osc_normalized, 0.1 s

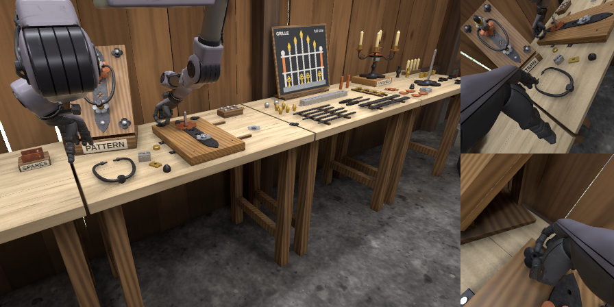R 531 -151 863, -6 24 -97, 96 27 1, 4, tips 16 32 109, 22 57 110, 5 45 64, -12 43 56, -28 40 51. L 160 220 974, 0 0 -100, -88 48 0, 96, tips 15 12 123, 26 -105 124, 5 -106 125, -16 -106 122, -40 -102 103. Base. Camera -742 254 1323, 77 -47 -43, -53 -85 -3

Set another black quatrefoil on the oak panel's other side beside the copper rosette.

[0.002, -0.005, -0.010, 0.000, 0.000, 0.000, 1.00, 0.000, 0.000, 0.000, 0.000, 0.000, 0.000, 0.000, 0.000, 0.000, 0.000, 0.000, 0.000, 0.000, 0.000, 0.000, 0.000, 0.000, 0.000, 0.000, 0.000, 0.000, -1.00, 0.000, 0.000, 0.000, 0.000, 0.000, 0.000, 0.000, 0.000, 0.000, 0.000, 0.000, 0.000, 0.000, 0.000, 0.000, 0.000, 0.000, 0.000]
